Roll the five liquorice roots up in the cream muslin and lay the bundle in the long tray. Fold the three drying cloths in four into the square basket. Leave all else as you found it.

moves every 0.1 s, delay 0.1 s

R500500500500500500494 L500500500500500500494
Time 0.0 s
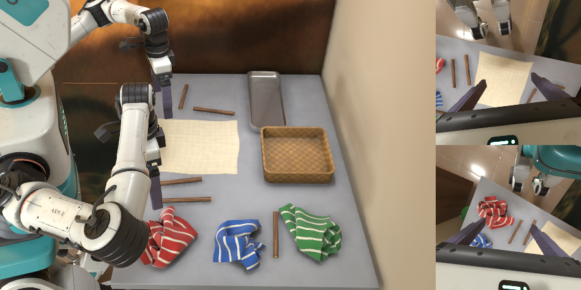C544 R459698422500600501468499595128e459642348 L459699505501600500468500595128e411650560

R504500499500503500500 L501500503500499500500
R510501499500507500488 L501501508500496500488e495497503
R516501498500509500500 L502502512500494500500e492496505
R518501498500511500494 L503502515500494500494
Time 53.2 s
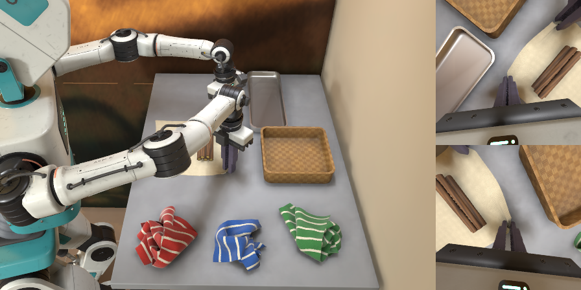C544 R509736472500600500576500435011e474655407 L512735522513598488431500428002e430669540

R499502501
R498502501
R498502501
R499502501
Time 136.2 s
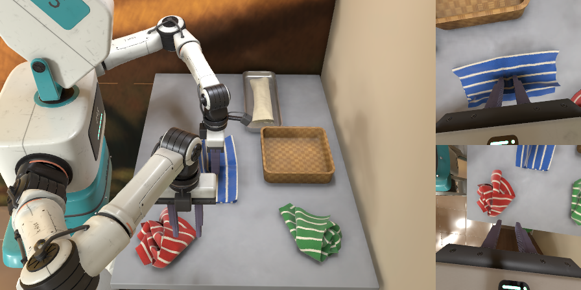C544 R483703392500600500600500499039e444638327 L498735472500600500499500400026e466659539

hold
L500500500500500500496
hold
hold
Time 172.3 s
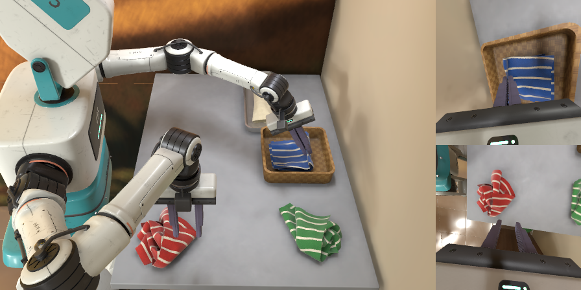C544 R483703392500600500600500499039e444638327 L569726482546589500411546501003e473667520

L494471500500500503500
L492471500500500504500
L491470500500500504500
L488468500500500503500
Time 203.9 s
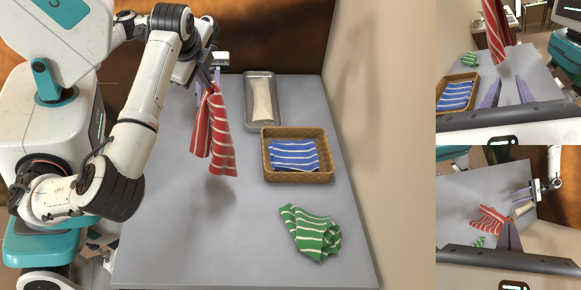C544 R494643453519583553541444572002e460623355 L493698498499552415400500501040e423674581

R500501501495489494500 L498501498497500500504
R500501501496489494500 L499500498
R500502501496490495500 L499500497498500500504
R500502500496490495500 L499500497498500500500
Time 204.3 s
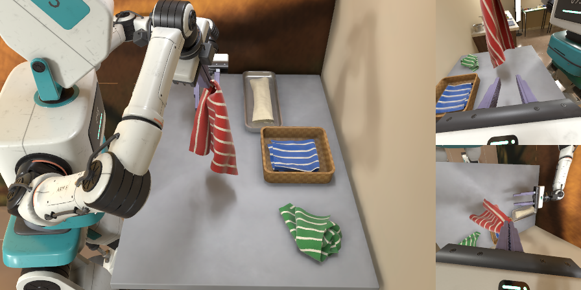C544 R494644454518584551523446581002e462623357 L492698497499549413400500501044e422675581

R500501500497491495500 L499501499
R500501500497492496500e500498503 L499500500499500500500
R500501500497492496500
R500501501497492497500 L500500500
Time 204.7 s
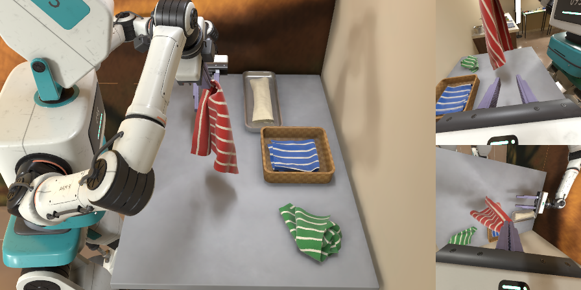C544 R494644454517586549507450586002e463623358 L491698496499547412400500501045e422676581

R500501501498493497500
R500501501498494497500
R500500500498495498500
R500500500499497499500
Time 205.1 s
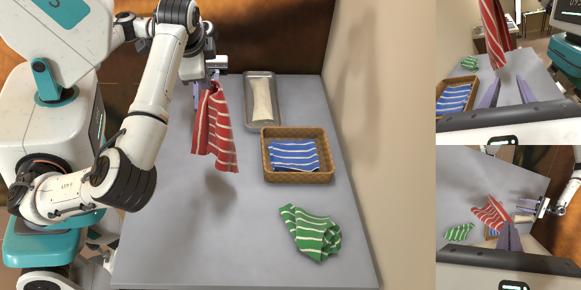C544 R494645454516587547495453588002e463623360 L491698496499547412400500501045e422676581

hold
hold
hold
hold
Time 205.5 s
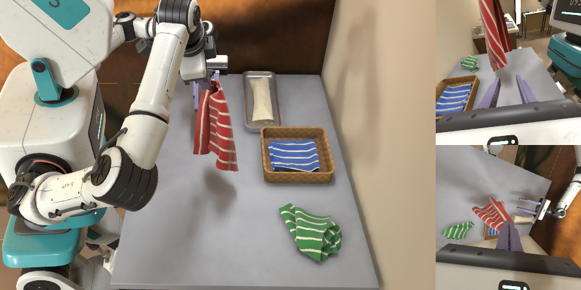C544 R494645454516587547493454588002e464623360 L491698496499547412400500501045e422676581

hold
hold
hold
hold
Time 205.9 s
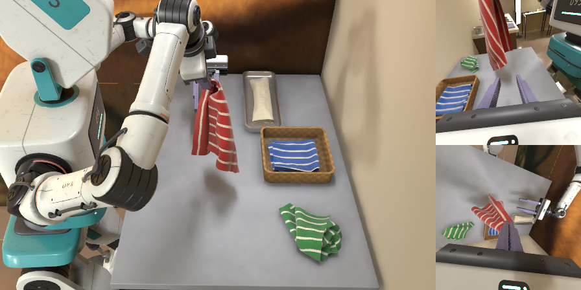C544 R494645454516587547493454588002e464623360 L491698496499547412400500501045e422676581

hold
hold
hold
hold
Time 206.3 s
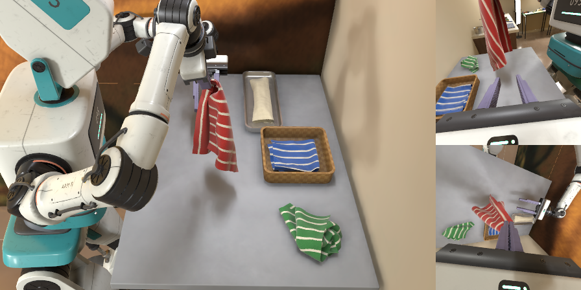C544 R494645454516587547493454588002e464623360 L491698496499547412400500501045e422676581

hold
hold
hold
hold
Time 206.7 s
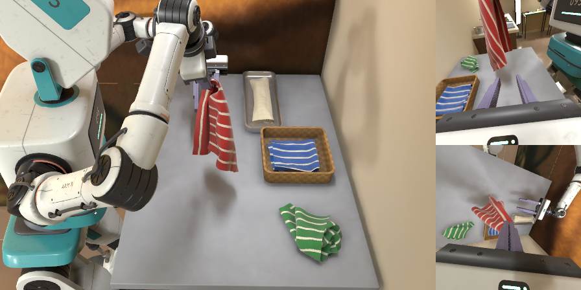C544 R494645454516587547493454588002e464623360 L491698496499547412400500501045e422676581

hold
hold
R503499499500503500500 L500499497501498500500
R505499497499506500500 L499498494502497500500
R507499497499507500500 L499497492503496500500
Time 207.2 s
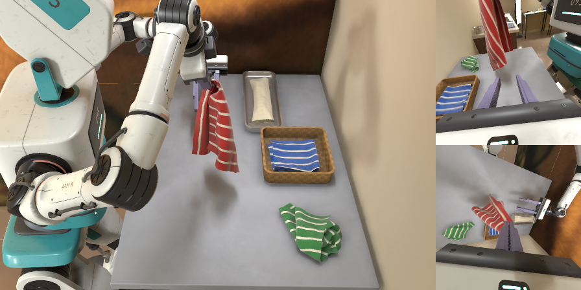C544 R494645454516587547494454588002e464623360 L491698496500547412400500500045e421676582

R508499497499508500500 L499497491503495501497
R509499496499509500500 L499497490503494501500
R509498496499510500500 L499497490503493500500e495492502
R510498495499511500500 L499497490503493500500
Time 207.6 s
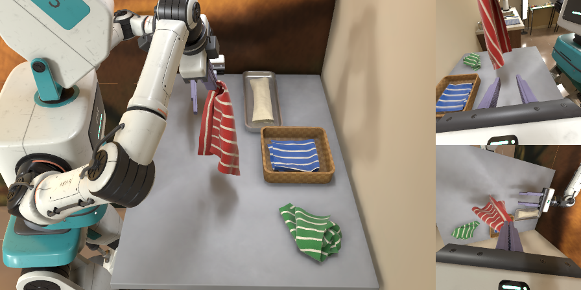C544 R498644452521588543505455589002e463621361 L491697492506551414400499492042e420674582

R511498495499511500500 L498497489503493500500
R511498495500511500500 L499496489503492500500
R511499495500512499500 L499496489502491500500
R510498495500512499500 L499496488501490500500
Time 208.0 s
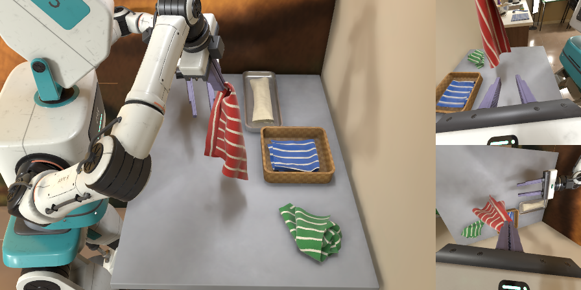C544 R502643450528588538520456587002e461619362 L490696487516555418402500481042e418671583

R510498496500511499500e494493502 L499496487501490500497
R510499496501510499500 L501496486501490500500
R509499496501510499500 L502496485501490500500
R508499496501509500500 L503496483500490499500
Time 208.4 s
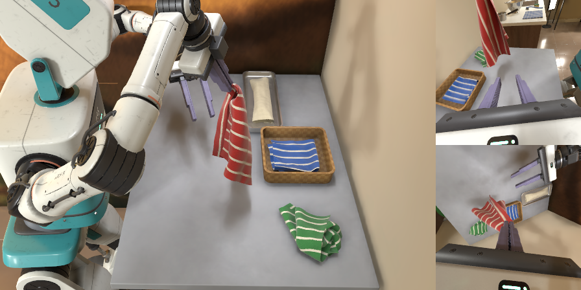C544 R507643448535588533534455583002e459617363 L490694482528557423406501466042e417670583

R507498497501508500500 L503497482499490499500
R507499497501507499500 L504497481498490499500
R505499498500505499500 L505496480498490499500
R502499499500503499500 L506496480498490499500
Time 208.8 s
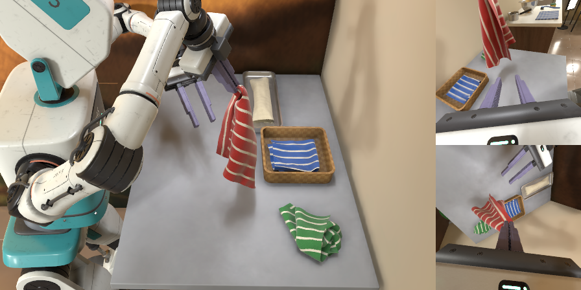C544 R510642447539587530544454577002e459616364 L492692474540556427412502452039e420668582

R501500499 L506497480498491498500
L506497481497491498500
L506497482497492499497e521495489
R500500500500500501500 L506497483497493499500
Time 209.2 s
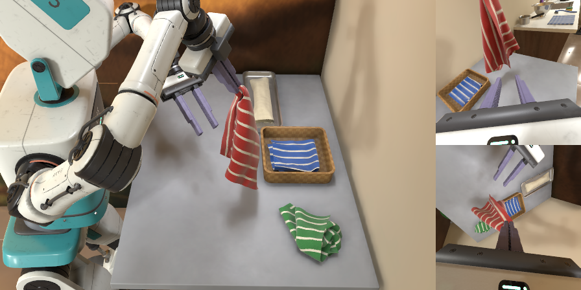C544 R511642446541587529546453576002e458616364 L494691465552552432420502441039e429666579

L506497485497493498500
L505499488497494499500
L503498490497496499500
L501498494
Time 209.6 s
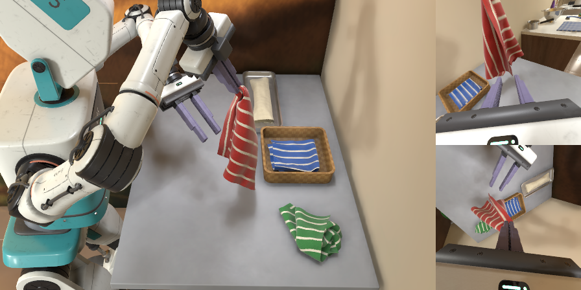C544 R511642446540587529546454576002e458616364 L496690458559548435426501433036e438666574

L500500498500499500500
hold
L500500500
hold
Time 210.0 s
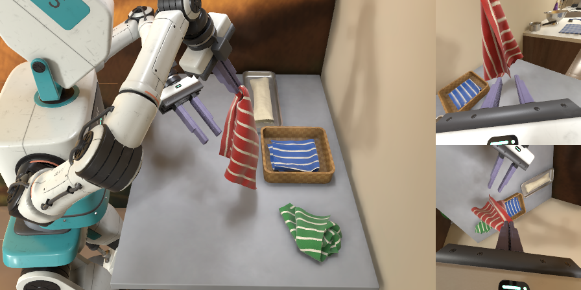C544 R511642446540587529546454576002e458616364 L497689456561547436427500431036e440666572

hold
hold
hold
hold
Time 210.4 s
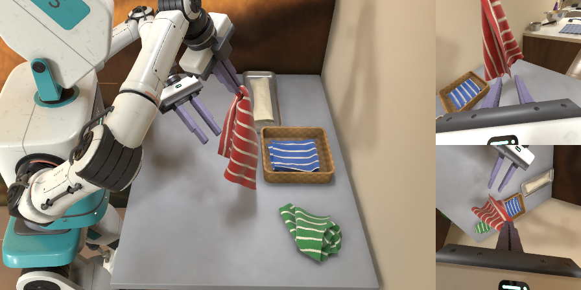C544 R511642446540587529546454576002e458616364 L497689456561547436427500431036e440666573

hold
hold
L503503495
L506507490
L508509488
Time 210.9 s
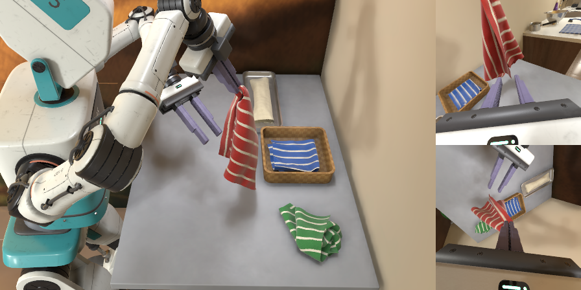C544 R510642446540587529546454576002e458616364 L498690455561547436427500431036e442667571

L508509489
L507508490
L507507491500500500492e510502491
L508506492e509502493
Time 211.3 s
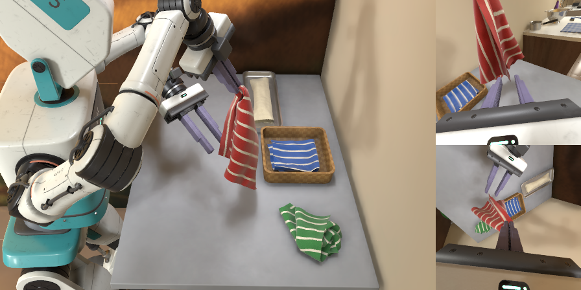C544 R511642446540587529546454576002e458616364 L501694451560547436427500431036e446669567

L508504493e507502493
L507504495e506502495
L505503496
hold
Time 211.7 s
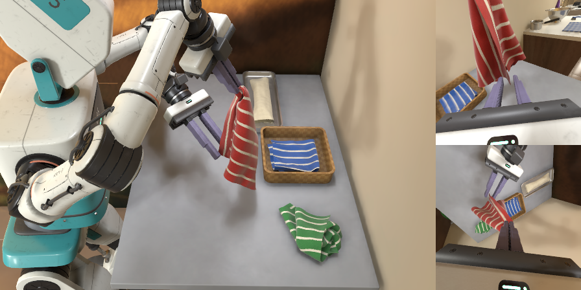C544 R511642446540587529546454576002e458616364 L504696448560547436427500431028e450670565

L501500499
L500500499500500499486
L500500500
hold
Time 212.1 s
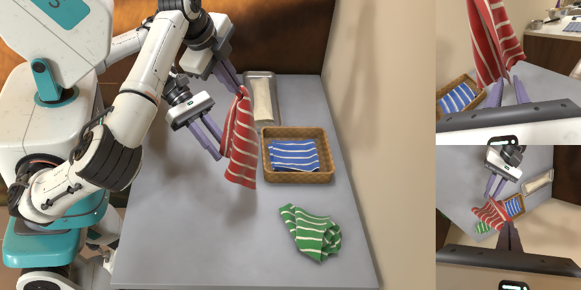C544 R511642446540587529546454576002e458616364 L505696447561547436427500431028e450670564

hold
L500500500500500501486
hold
hold
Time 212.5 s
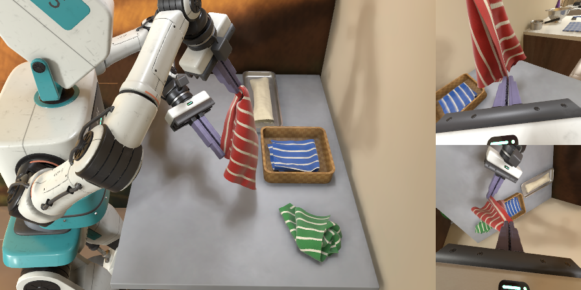C544 R511642446540587529546454576002e458616364 L505696447560547436427500431002e450670564

hold
hold
hold
hold
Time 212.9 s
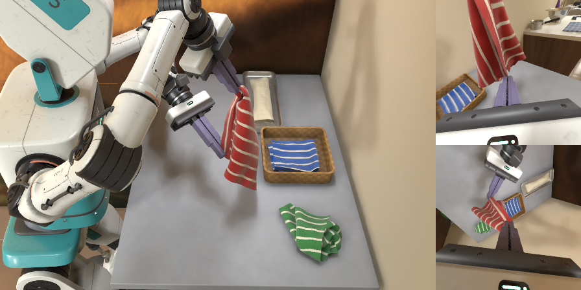C544 R511642446540587529546454576002e458616364 L505696447560547436427500431002e450670564

hold
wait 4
R497500501500499500500 L497499506502500500500
R495500501499497500500 L495498513504500499500
R493500501499497500500 L494497517506500499500
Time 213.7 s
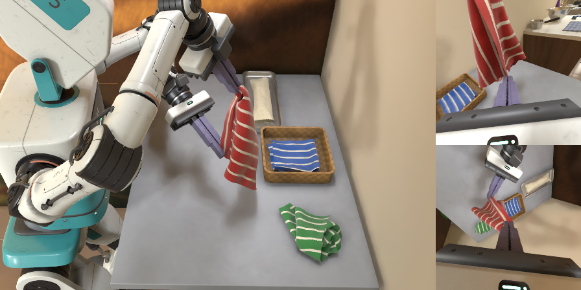C544 R510642446540587529546454576002e458616364 L504696448560548436427501431002e450670564

R492501501499497500500 L493497517507500500500
R492500500499496500500 L493496518507500501500
R492500501499496500500 L492496519508500501500e488484509
R491501501499496500500 L492494520508501500500e486484509
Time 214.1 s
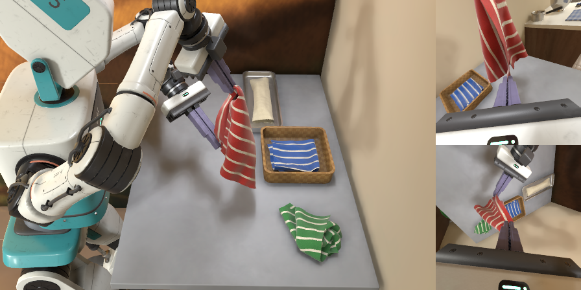C544 R507642447539587530541455579002e458616363 L501695456561554441427508432002e445665568

R491501501499495500500 L492493521509501500500e486486509
R491500501499495500500 L492492521509501501500e487487507
R490501501498495500500 L492492521510502501500e488487505
R489501501498495500500 L491491521510502501500e487488507
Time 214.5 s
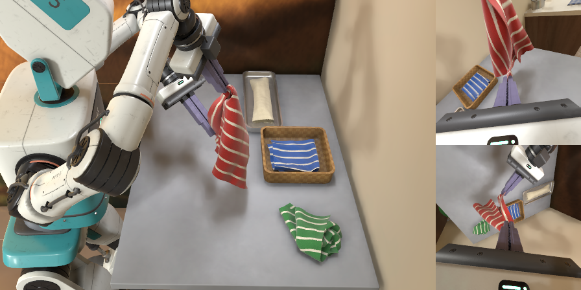C544 R503643447537588531536456583002e458616362 L498692465560561448426516434002e439659572

R489501501499495500500 L491489522510502502500
R490501501499495500500 L491488522510503502500
R490501501499495500500 L491488521510503502500
R489501501499495500500 L491487521511503502500
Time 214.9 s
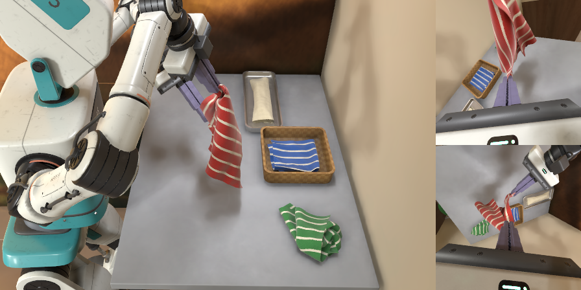C544 R498643448535588532529458586002e457616361 L494687474557569456423524440002e433654575

R488501501498494500500 L491486520511504502500
R489502501498494500500 L491485519511504502500
R489504502499494500500 L491486519511504503500
R489505501499494500500e498500496 L491487518510505503500
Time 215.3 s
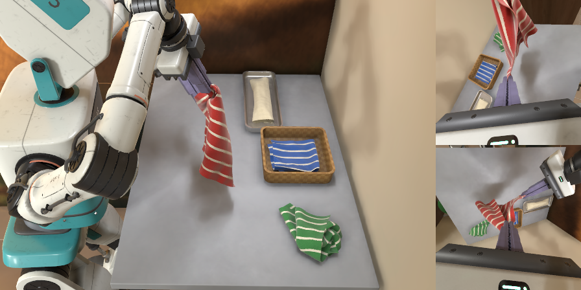C544 R493644448532589532522460589002e457616360 L490681483552577464420531449002e430650575

R489507501499495500500 L491489517510505503500
R489508501499495500500 L491490517510505503500
R489509501499495500500 L491490515510506503500
R489510501499494500500 L492490514510506504500
